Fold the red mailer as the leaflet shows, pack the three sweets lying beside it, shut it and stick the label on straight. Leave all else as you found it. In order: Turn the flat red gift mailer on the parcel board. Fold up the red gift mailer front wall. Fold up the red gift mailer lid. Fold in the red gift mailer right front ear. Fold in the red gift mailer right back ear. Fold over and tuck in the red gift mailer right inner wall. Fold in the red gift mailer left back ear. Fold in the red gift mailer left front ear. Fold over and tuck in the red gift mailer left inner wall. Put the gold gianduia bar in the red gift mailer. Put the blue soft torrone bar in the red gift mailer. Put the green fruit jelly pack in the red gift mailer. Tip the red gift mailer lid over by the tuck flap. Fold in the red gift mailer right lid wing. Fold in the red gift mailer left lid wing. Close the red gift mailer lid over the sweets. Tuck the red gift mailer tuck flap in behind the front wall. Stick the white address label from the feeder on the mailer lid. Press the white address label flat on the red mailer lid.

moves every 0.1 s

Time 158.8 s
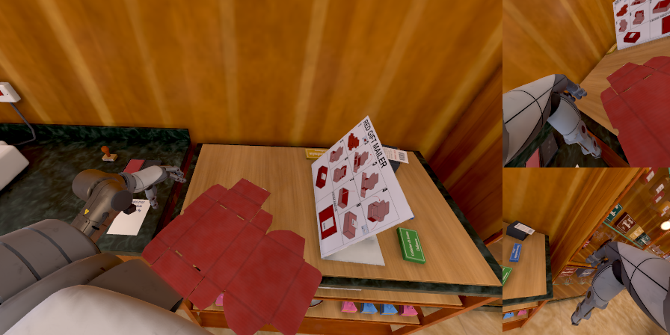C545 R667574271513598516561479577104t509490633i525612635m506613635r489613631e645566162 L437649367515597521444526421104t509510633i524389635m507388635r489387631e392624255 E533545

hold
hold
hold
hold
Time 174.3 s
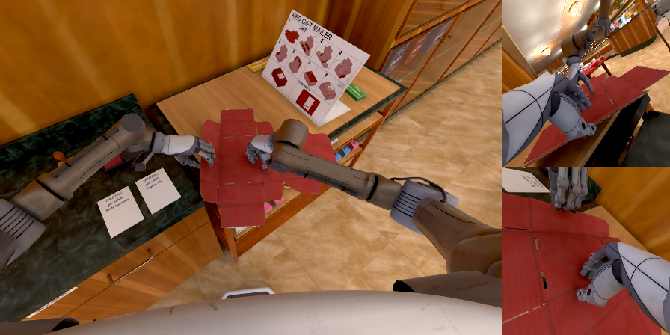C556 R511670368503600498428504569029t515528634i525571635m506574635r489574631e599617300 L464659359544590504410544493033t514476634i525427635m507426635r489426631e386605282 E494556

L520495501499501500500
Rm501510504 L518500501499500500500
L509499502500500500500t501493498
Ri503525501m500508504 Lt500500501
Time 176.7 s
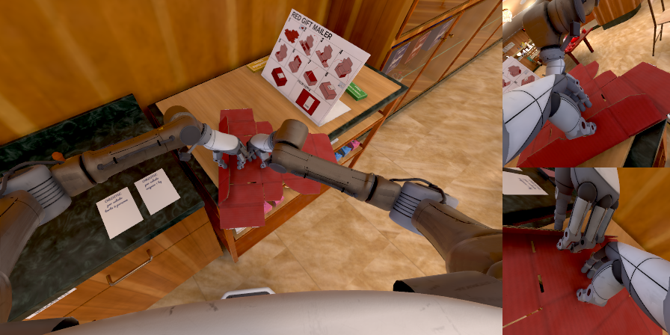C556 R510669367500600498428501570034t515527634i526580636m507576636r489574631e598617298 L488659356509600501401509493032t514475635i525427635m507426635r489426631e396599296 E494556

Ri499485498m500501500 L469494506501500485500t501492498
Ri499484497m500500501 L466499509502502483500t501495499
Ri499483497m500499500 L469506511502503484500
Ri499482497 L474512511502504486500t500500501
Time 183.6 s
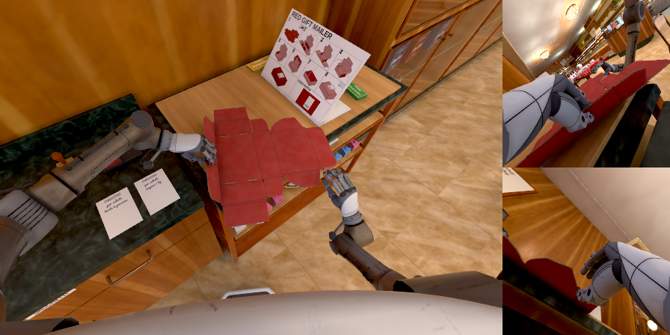C556 R571674352452500588501400500030t515527634i525574636m507574636r489574631e594639251 L468662362544590506410544497000t517458633i525444635m508446635r490447631e390605285 E494556

Lt506460477
R499499501 Lt506460477
R495499509 Lt506460477
R491499518 Lt506460477
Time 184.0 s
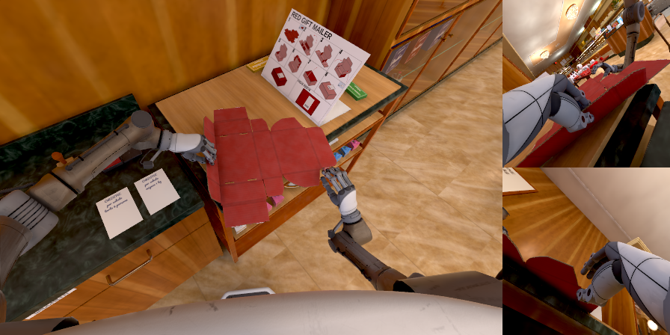C556 R570674354452500588500400500030t515527634i525574636m507574636r489574631e593639253 L468662363544590506410544497000t517458633i525444635m508446635r490447631e390605285 E494556

R489499522500499500500 Lt506460477
R489499522 Lt506460477
R489499521 Lt506460477m497515491
R488499521 Lt506460477
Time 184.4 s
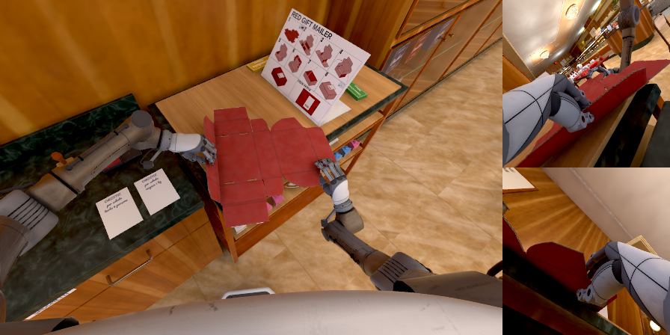C556 R565674365451500587501400500030t515527634i525574636m507574636r489574631e587638263 L468662363544590506410544497000t517458633i525444635m507446635r490447631e390605285 E494556

R488499521 Lt506460477m498514492
R488499519 Lt506460477
R493498512 Lt506460477m500513493
Lt506460477m501512494
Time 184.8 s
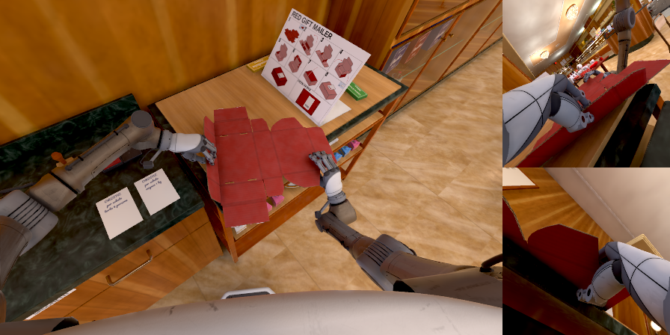C557 R561674372451500587500400500030t515527634i525574636m507574636r489574631e581637273 L468662362544590506410544497000t517458633i525444635m504446635r489447631e390605285 E494556

R500499499 Lt506460477
Lt506460477m501512493
Lt506460477m498514492
Rt500502500i500498500m500498500r500498500 Lt506460477m497515491
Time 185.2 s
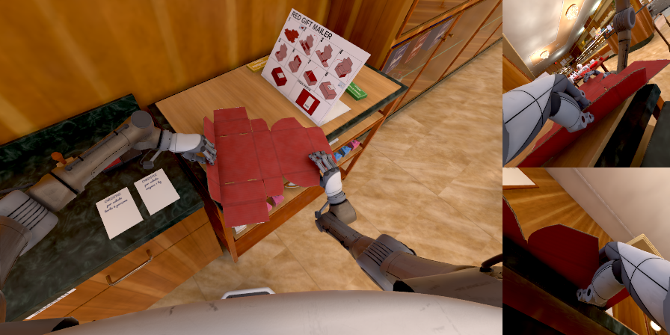C556 R561674372451500587500400500030t515527634i525574636m507574636r489574631e581637273 L468662363544590506410544497000t517458633i526444635m508446635r490447631e390605285 E494556

Rt501505500i500495500m500494500r500495500 Lt506460477
Ri500494500r500495500 Lt506460477m498514492
Rt501505500i500494500m500494500r500495500 Lt506460477m500513493
Rt501504500i500494500m500494500r500495500 Lt506460477m499513492
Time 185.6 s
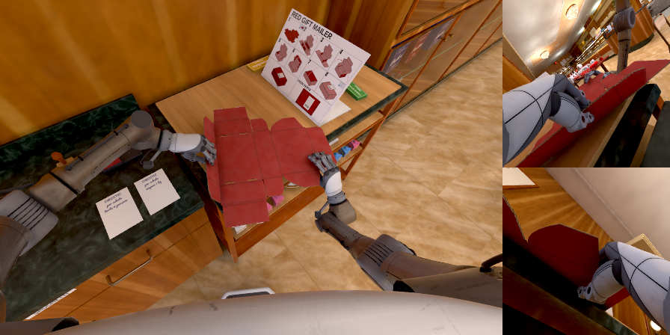C556 R561674372451500587500400500017t516533634i525567636m507566636r489568631e581637273 L468662363544590506410544497000t517458633i525444635m508446635r490447631e390605285 E494556

Rt501504500i500494500m500494500r500495500 Lt506460477m497514491
Rt501504500i500494500m500494500r500495500 Lt506460477
Rt501504500i500494499m500494499r500495500 Lt506460477
Rt501504500i500494499m500494499r500495500 Lt506460477
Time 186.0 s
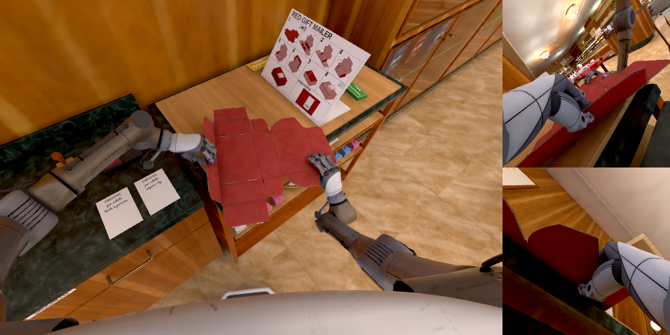C556 R561674372451500587500400500006t516538634i525560636m507560636r489562631e581637273 L468662363544590506410544497000t517458633i525444635m508446635r490447631e390605285 E494556

Rt501504500i500496500m500499499r500495500 Lt506460477
Rt501504500i500501500r500495500 Lt506460477
Rt501504500i500501499r500496500 Lt506460477
Rt501504500r500500499 Lt506460477
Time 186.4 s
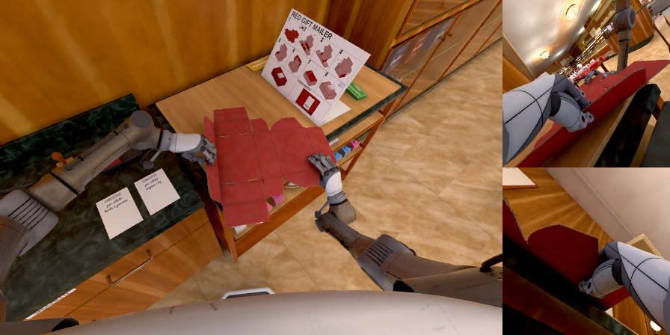C556 R561674372451500587500400500001t517542634i525560635m507560635r489559632e581637273 L468662363544590506410544497000t517458633i525444635m508446635r490447631e390605285 E494556

Rt501507498i499494499m500497499r500496498 Lt506460477
Rt502523490i497485495m499492497r500494497 Lt506460477
Rt505537479i495477489m499487494r500493497 Lt506460477
Rt505540475i495476487m499487493r500492496 Lt506460477
Rt505541476i495475487m499486493 Lt506460477
R500499498t505540476m499487493r500493497 Lt506460477
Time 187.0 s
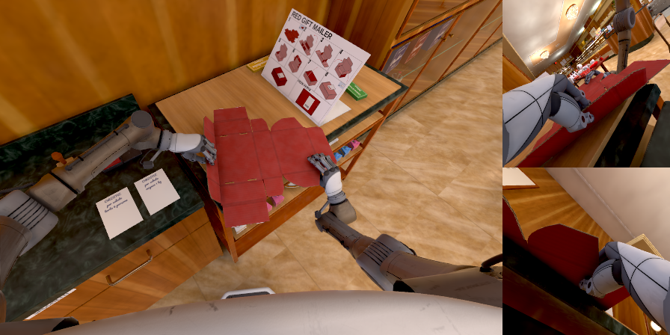C556 R561674372451500587500400500000t518545634i525557635m507558635r489558631e581637273 L468662363544590506410544497000t517458633i525444635m508446635r490447631e390605285 E494556

R500499498500500500500t505540476 Lt506460477
Rt505540476 Lt506460477
Rt505540476 Lt506460477
Rt505540476 Lt506460477
Rt505540476 Lt506460477
Rt505540476 Lt506460477
Rt505540476 Lt506460477
Rt505540476 Lt506460477
Rt505540476 Lt506460477
Rt505540476 Lt506460477
Rt504540476 Lt506460477
Rt504540476 Lt506460477
R500497499500500499500t504540476 Lt506460477
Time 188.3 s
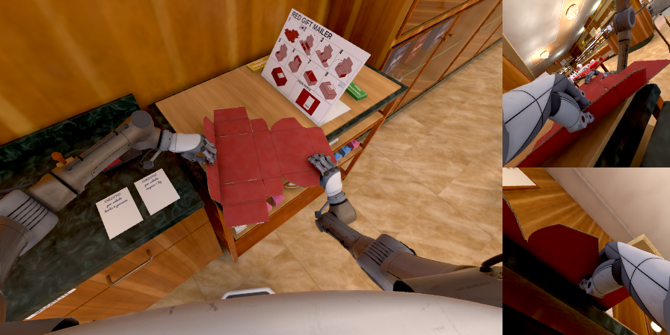C556 R561674372451500587500400500000t518545634i524557635m508558635r488558631e581637273 L468662363544590506410544497000t517458633i525444635m508446635r490447631e390605285 E494556

R498484499501500495500t504540476m498487493 Lt506460477r500507496
R496467498502500489500t504540476 Lt506460477
R493456496502500487500t504540476 Lt506460477
R490453495502500488500t504540476 Lt506460477r499506497
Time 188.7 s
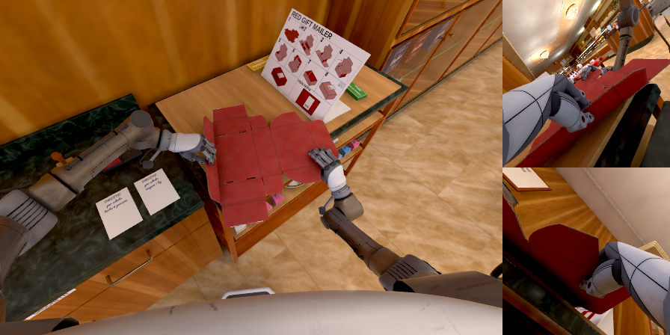C557 R560665372451504587489401498000t518544634i524557635m508557635r488557631e593637259 L468662362544590506410544497000t517458633i525444635m508446635r490448631e390605284 E494556

R484454496502500489500t504540476i496476487 Lt506460477
R479456496503500490500t504541476 Lt506460477
R475459495503500490500t504541476 Lt506460477r500507496
R471461495502499491500t504541476 Lt506460477r501508496
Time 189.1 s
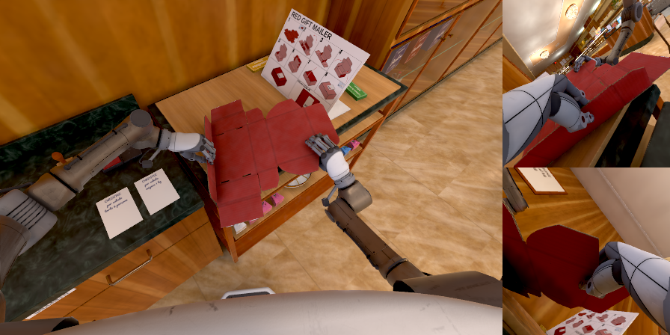C556 R552645371453511588470405496000t517544634i524556635m508557635r488558631e600636249 L467661363544590506410544497000t517457633i525444635m508446635r488447631e390605285 E494556

R467463495502499491500t504541476i495477488m497487493 Lt506460478
R463467494502499491500t504541476 Lt506461477
R458472493502499490500t506542475m498488494 Lt506461477
R453478493502499488500t506542475 Lt506459476m498512493r500507497
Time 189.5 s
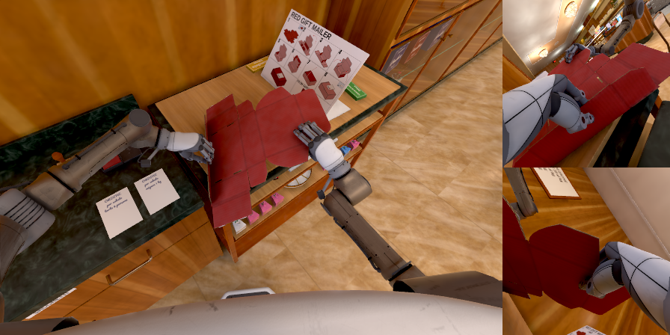C556 R540630369455515588456410493000t518544634i526557635m506556634r488555630e601636247 L466661364542591506409542497000t517459633i525445635m508446635r489447631e389604286 E494556

R450485493502499484500t506541475 Lt506458476
R451490493503499480500t506542475i494474487 Lt506458477
R455495493504500476500t506543475i495472486m499493496 Lt506458477
R459501493504500472500t506543475i496469485 Lt506458477
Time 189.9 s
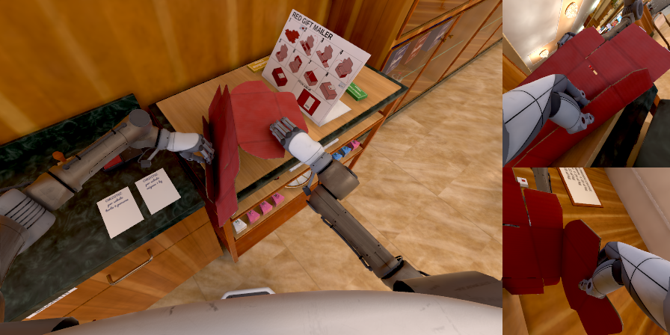C556 R522624366459521589436424488000t517544634i522565637m506554633r489551628e600637250 L467662363543590506410543497000t517459633i525446635m509447634r489448631e390605286 E494556

R459506494503500470500t506541476 Lt506458477
R458511494501500468500t506541475m501492495 Lt506457476
R459515494500501467500t506540476m501491495 Lt506458477m497511494r500505497
R461514493502500468500t506540476i497469486 Lt506459477i494523487r500507497
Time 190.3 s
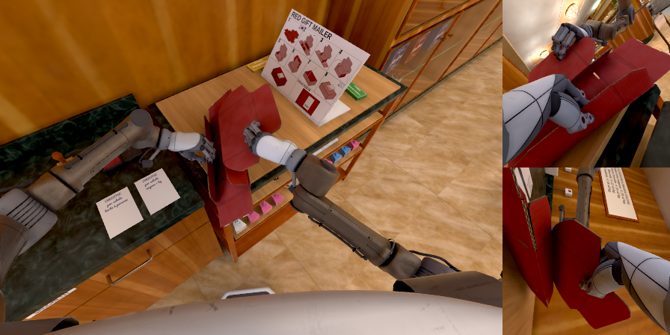C556 R506626363468528591414451485000t518545633i524562637m506555634r489551628e603633263 L467661363544590507410544497000t517458633i525445635m509446635r489447631e390605286 E494556

R462514493503499470500t506541475i496475488m499488494 Lt505460478m497513493
R461518493502499472500t506542475i496478488m498489494r501493497 Lt505460478m499514492r500508496
R468513494502500476500t506543475i496481490r501490495 Lt505460478r500509495
R478513496501500481500t506543475 Lt505460478
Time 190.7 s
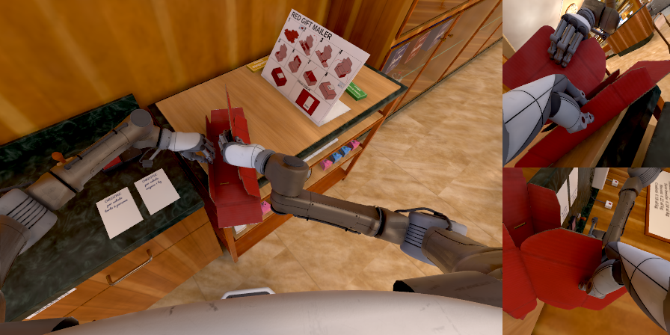C556 R490631361484532593401496484000t517543634i524555635m506558635r489560632e602623287 L468661363544590507410544497000t517458633i525445635m507446635r489446632e390605286 E494556

R496506499499499488500t506543475m500487493 Lt505460478
R516496502498499494500t506543474i496478487r500493497 Lt505461478
R531488504498500497500t506542475i496477487r500494498 Lt505461478
R538482505499500497500t506542475i495475486m499488494r500497499 Lt505461478
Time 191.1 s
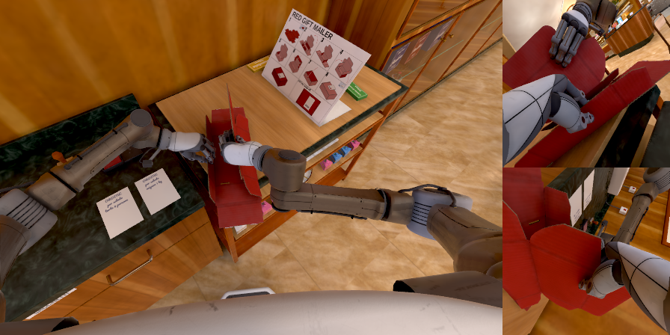C556 R494630361488533593402510484000t518544634i525557635m507557634r489557630e607615295 L468661363544590506410544497000t517458633i525445635m507446635r489447631e391605285 E494556

R541481506500500496500t506541475e536466507 Lt505461478r500508496
R542485507501500495500t506541475i494473485e536464503 Lt504461478
R543493507501500495500t506541476m499491495r500497499 Lt504461478m498514491
R543499507501500496500t506541476 Lt504461478
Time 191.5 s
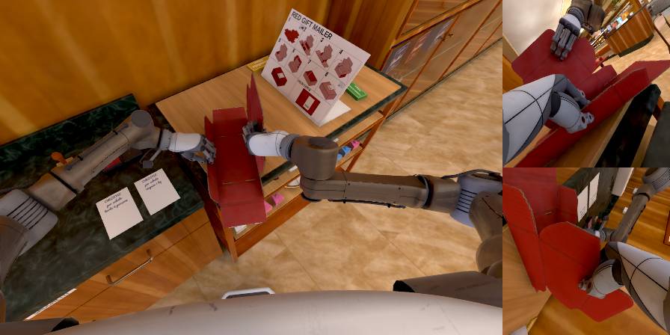C556 R512624364490534594403516483000t518544634i525558636m506555634r489555629e623601295 L468662363544590506410544497000t517458633i525445635m507446635r489448631e390605285 E494556

R534504504t506541475 Lt504460478
R517506501500501500500t506541476i494471484 Lt504460478m497513492r500506497
R498505499499501503500t506541476m500492496 Lt504460478
R483503497499500506500t506541476 Lt504460478
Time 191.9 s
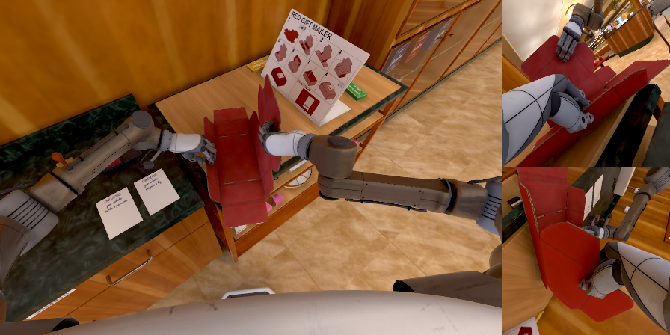C556 R520626365490534593402514484000t517544634i525558636m506555634r489553629e628599289 L468662363544590506410544497000t517458633i525445635m506446635r489448631e390605285 E494556

R479501496499500510500t506541476r500499500 Lt504460478
R483501496498500513500t507542475i495474485r500496499 Lt504460478
R487501497497500515500t507542475i495476486m499490495r500494497 Lt504460478
R488502497497500515500t507542475i495477487r500491496 Lt504460478i495524486
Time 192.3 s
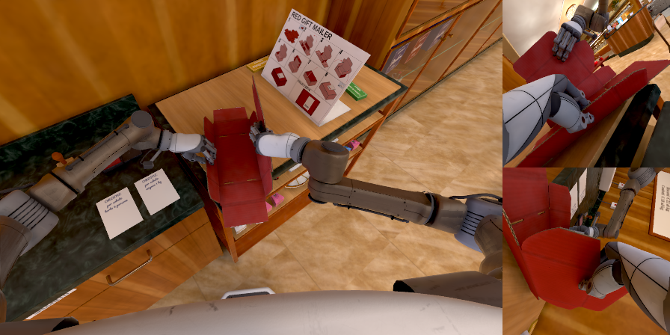C556 R513626364483534593401497483000t517543634i524554634m507557635r489560632e623610284 L468662363544590506410544497000t517458633i525445635m506446635r489448631e390605285 E494556

R488502497497500516500t507542475r500489495 Lt504460478
R488503497496500516500t507543475i496479489 Lt504460478
R491503498497501512500t507544475i496481490r499486494 Lt503460478
Rt508544475i496482490r499485493 Lt503460478
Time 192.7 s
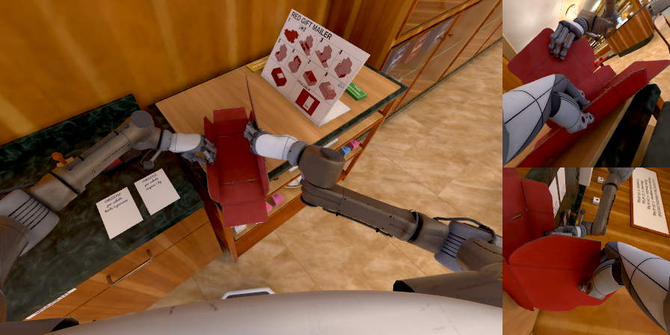C556 R509625363477532592404480483000t517541634i524552634m507558636r490564633e616621275 L468662363544590506410544497000t517458633i524445635m506447635r488448631e390605285 E494556

Rt508544475 Lt503460479
Rt506544474i496480488m499487492r500491497 Lt503460479
Rt506543475m499487493r500495498 Lt503460479
Rt506543475i495477487m499488494r500497499 Lt503460478
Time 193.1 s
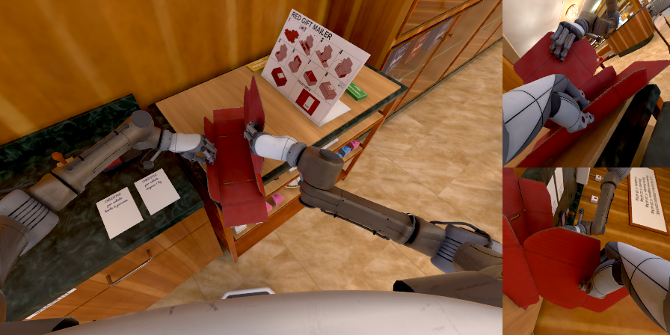C556 R508626363477533592404477484000t517543634i524555635m507557635r489559631e615622274 L468662363544590506410544497000t517458634i524445635m506446635r488448631e390605285 E494556

Rt506543475 Lt502460478m499514492
R504498499500500495500t506542475 Lt502460478
R513494500502500487500t506542475 Lt502460478m499513492
R522494502503501482500t506542475i495476486 Lt502460478
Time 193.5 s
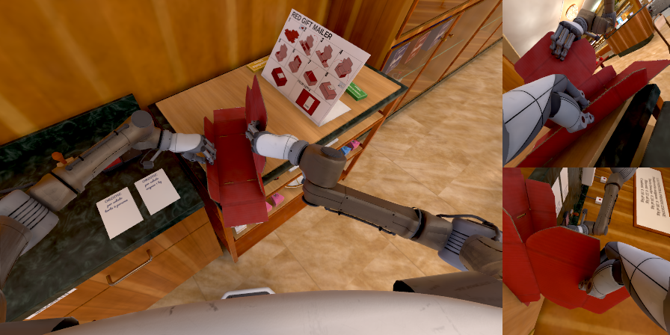C556 R511625364480533592402485484000t517543634i524555635m508557635r489558630e620616278 L468662363544590506410544497000t517458634i524445635m507446635r488448631e391605285 E494556

R528497503503501481500t506542475i495475486m498489494 Lt502460478
R525502503502500483500t506542475i495474485r500499500 Lt502460478
R518505502502500486500t506542476m498491495r500497499 Lt502460478m500514491
R502506499501500490500t506542475 Lt502460478
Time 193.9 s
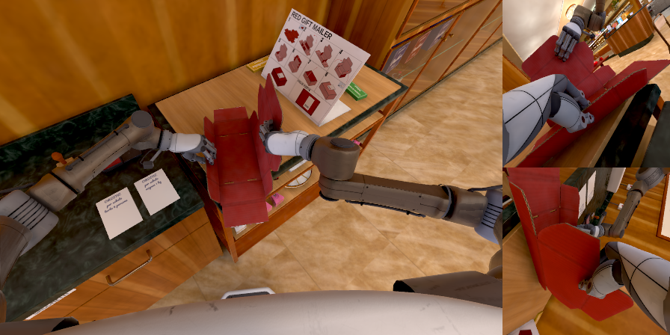C557 R521626365489534593402510485000t517543634i524557635m506555634r489556630e629601286 L468662362544590506410544497000t517458634i524445635m505447634r488448631e390605285 E494556

R485504496501500494500t506542476r500497499 Lt501460478
R482502495500500497500t506542476 Lt501460478m500514491
Rt506542476i495473485 Lt501460478
Rt506542475r500497499 Lt501460478
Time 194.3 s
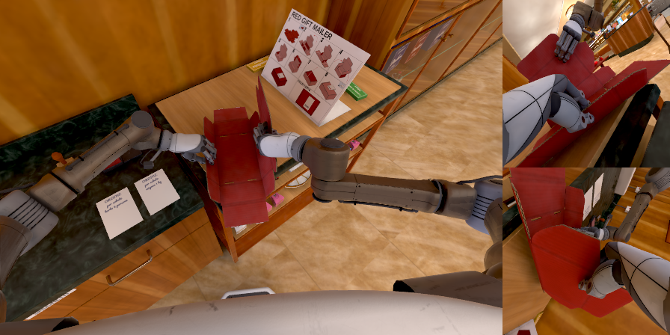C557 R517627364491534594402516485000t517543634i524556635m505556634r489555630e626601291 L468662362544590506410544497000t517459634i524445635m507447634r489448631e391605285 E494556

R500501498t506542475 Lt501460478m498512493
Rt506542475 Lt501460478m498512493
R496501498499500504500t506542475 Lt501460478m497510494
R492501498498500509500t505542475m501492496 Lt500460478
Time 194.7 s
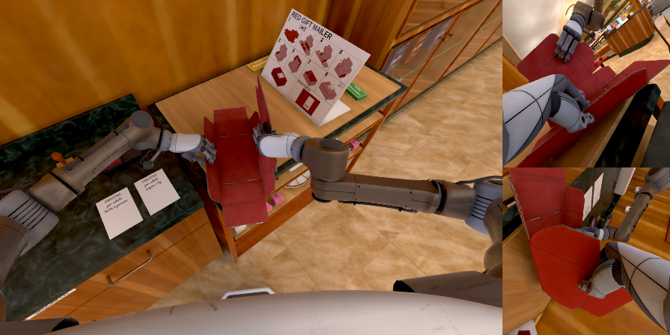C556 R517627364491534594402515485000t517543634i524556635m505556634r489555630e625602290 L468662362544590506410544497000t517459634i524445635m509447634r489448631e390605285 E494556

R490501497498500512500t505542475r500496498 Lt500460478m497511494
R490501497498500512500t505543475i495476486r500494497 Lt500460478m498513492
R490501497498500513500t506543475i495477487 Lt500460478
R489502498498500514500t506543475 Lt500460478m499514491
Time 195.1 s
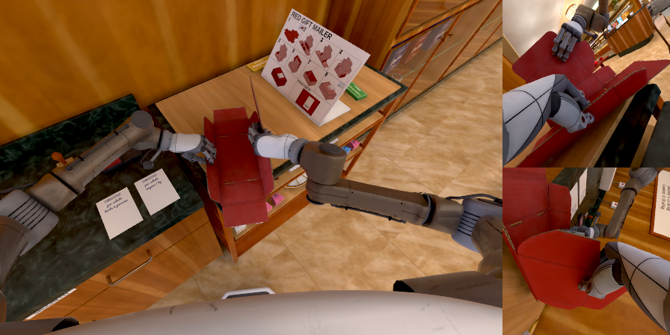C556 R512627364484534593401497484000t517542634i524553634m507557635r488561632e622611284 L468662363544590506410544497000t517459634i524445635m507447634r489448631e390605285 E494556

R489503498497500514500t506543475i495479488r501489495 Lt500460478m499513492
R489503498497500513500t506544475i496480489 Lt500460478m498512493
R492504499497500510500t506544475r500486494 Lt500460478
Rt506545475i496482490r499484493 Lt499460478
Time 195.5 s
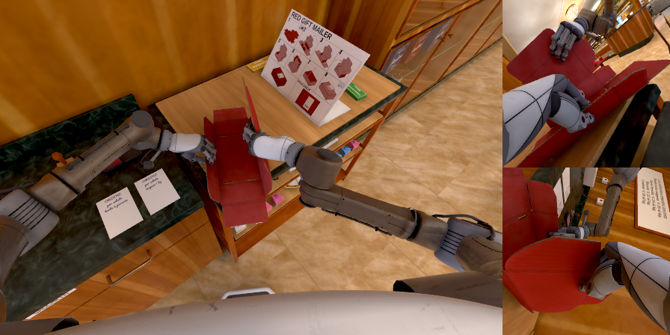C556 R508627363478533592403482483000t517540634i524551634m507559636r490566633e616619277 L468662363544590506410544497000t517459634i524445635m509447634r489448631e390605285 E494556

Rt506545475i496483490 Lt499460478m497510494
Rt506545475 Lt499460478
R499504500t506545474r500483492 Lt500464483i496521489r500505498
R499504500498501504500t506545475i496484491 L500499499500500501500t499483494i498510496m498504498r500502499
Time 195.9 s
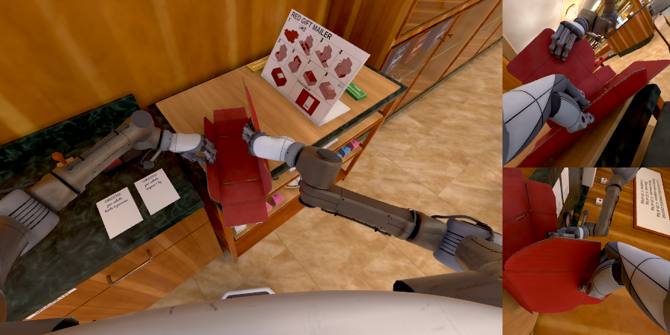C556 R508627363478533592403482483000t517540634i525551633m507559636r490566632e616619277 L468662363544590506410544497000t517459634i524445635m509447634r488448631e390605285 E494556

R499503500498501506500t506545475 Lt500501500i499500500m500501500r501500500
R500503500498500506500t506545475r499484493 L499498498500499501500i500499500m500499500r500499500
R500503500498500506500t506545475 L499498498500499501500
Rt507545475r498483492 L499498499500499502500t500499499i500499499m500499499r500498500
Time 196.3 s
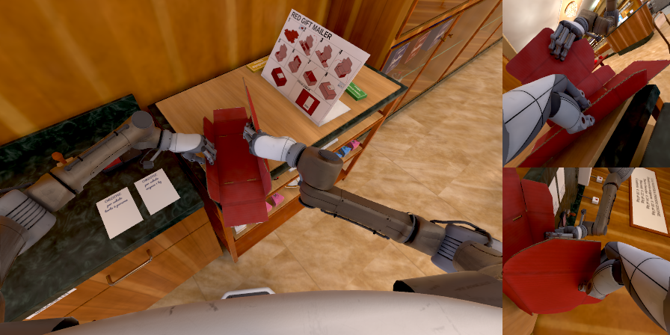C556 R508626363477532592404478484000t517540635i523551634m508559636r490567632e615621275 L468662362542590506409542496001t517462634i524444635m509445635r488447631e389605285 E494556

R499503500498501504500t507545475 L499498499t500500499i500498499m500498499r500498500
Rt507545475i497484491 L499498499500499501500t499504500i500494500m501493500r500493500
Rt507545475 L499498498500499501500t499508500i500488501m501489500r500491500
Rt507545475 Lt498510500i501487501m499489501r500488500
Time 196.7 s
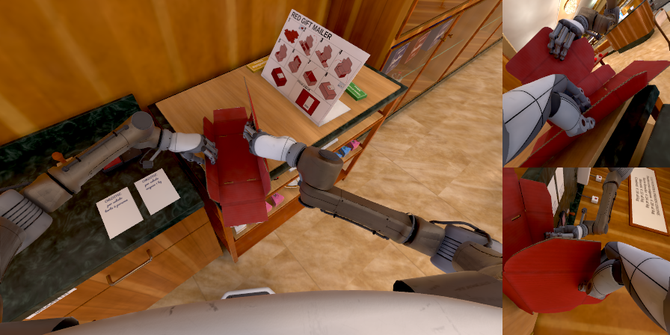C556 R508626364477532592404477484000t517540635i524551634m507559636r489567632e615622275 L467661362540591507409541495016t516468634i524435635m510436634r488439631e388604285 E494556

Rt507545475 Lt498510500i501488501m499489501r500486500
Rt507545475i497485492 Lt498509500i500489500m498488500r500486500
Rt507545475 Lt499509500i500490500m498488500r500487500
Rt507544475 L500499500t499505500r500491500
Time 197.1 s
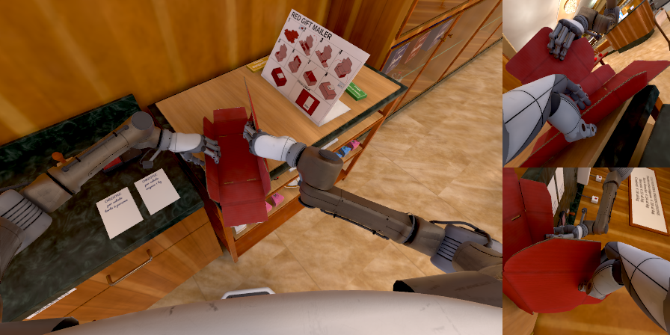C556 R508626364477532592404477484000t517540634i523552634m507559636r489567632e615622275 L467661362540591507409541495042t514479634i525421635m507421635r488421631e388604285 E494556

Rt507544475r500483492 Lt500502500
Rt507544475
Rt507544475
Rt507544475r499483492 L500500499
Rt507544475 L502499486497494497500
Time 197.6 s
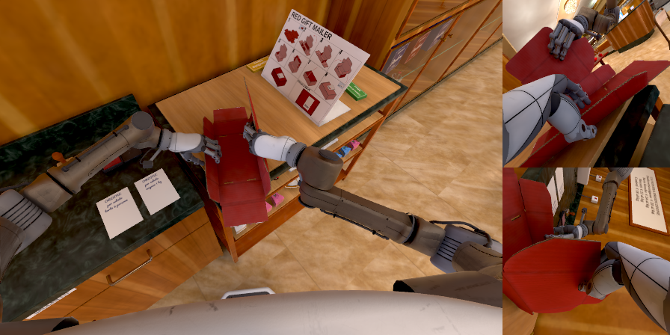C556 R508626363477532592404477484000t517541634i523552634m507559636r490567632e615622274 L468661362541591507409541494045t514480634i525419635m507419635r488418631e388604285 E494556

Rt507544475 L504499468492485493500
R498504499t507544475i497485492 L505501458490481491500e475510455
Rt507544475 L507504457491480490500e478509455
Rt507544475i497486492r498483491 L510507459491481490500
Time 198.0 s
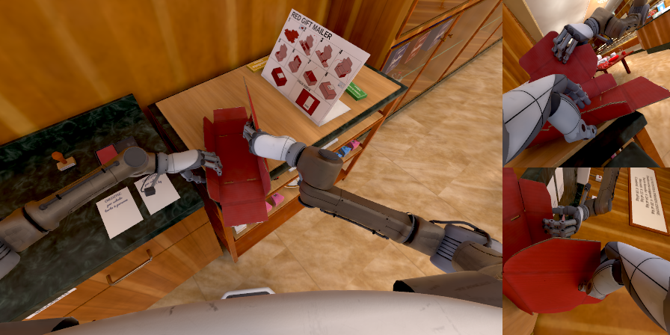C556 R508626364477532592404477484000t517541634i525551634m508559636r490567632e615621275 L471662345550586507421549464045t514480634i525419635m507419635r488418631e379607268 E494556

Rt507544475i496487493 L511509462491482491500
Rt508544475 L514507473491483494500
Rt508544475r500484492 L517502485491484497500e513525470
Rt508544475 L521495497490484498500
